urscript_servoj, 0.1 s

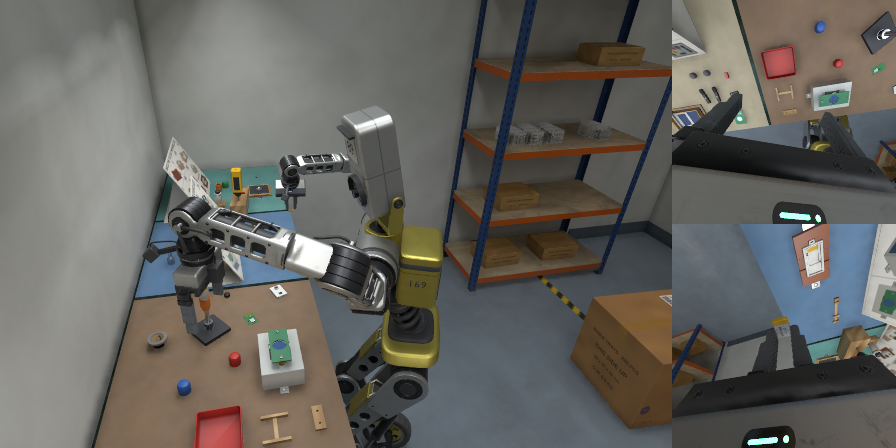R joints 115 71 -107 107 79 -100 -74, 424 -422 204, 10 -34 -93, 96 28 1, 19. L joints -4 135 14 84 134 -100 6, 364 416 398, 0 0 -100, 0 -100 0, 110. Torso joints 376. Base. Camera -13 1056 991, 15 -86 -49, -98 -18 2
servoj([2.0157, 1.2433, -1.8717, 1.8639, 1.3842, -1.7530, -1.2898]) # right
rq_move(211) # right
servoj([-0.0617, 2.3528, 0.2424, 1.4735, 2.3467, -1.7488, 0.1023]) # left
rq_move(0) # left
set_torso([0.376])
set_base([0.000, 0.000, 0.0000])

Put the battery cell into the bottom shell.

servoj([1.9834, 1.2251, -1.8793, 1.8509, 1.3717, -1.7201, -1.2754]) # right
rq_move(224) # right
servoj([-0.0637, 2.3536, 0.2429, 1.4722, 2.3470, -1.7486, 0.1018]) # left
